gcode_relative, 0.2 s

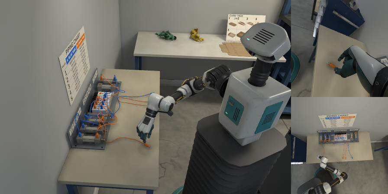R 348 -268 920, 0 0 -100, 83 55 0, 13, tips 15 27 124, 15 68 126, 6 43 74, -10 40 66, -22 39 60. Base. Camera 716 482 1864, -34 -71 -61, -91 42 2

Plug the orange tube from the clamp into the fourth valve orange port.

G91 G1 X-0.2 Y0.3 Z-1.0 A0.0 B0.4 C0.1 S13.8
